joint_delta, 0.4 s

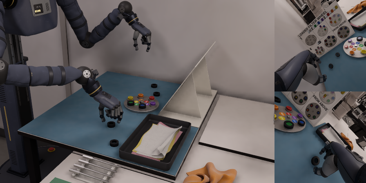R joints 38 36 -71 95 19 -54 53, 527 -123 31, 0 0 -100, 97 26 0, 31, tips 15 15 124, 15 78 125, 7 44 74, -10 41 66, -21 39 59. L joints 8 21 11 124 24 -96 4, 475 327 209, 0 0 -100, -100 -1 0, 27, tips 15 -18 125, 15 -76 126, 6 -43 74, -10 -40 66, -22 -39 59. Torso joints 770. Base. Camera 1059 -1116 670, -35 84 -41, 92 40 2

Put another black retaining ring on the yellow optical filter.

R488489498474485520502501t500499500i500500500m500500500r500500500l500500500 L500500500500500500500499t500500500i500500500m500500500r500500499l500500500 B500500500
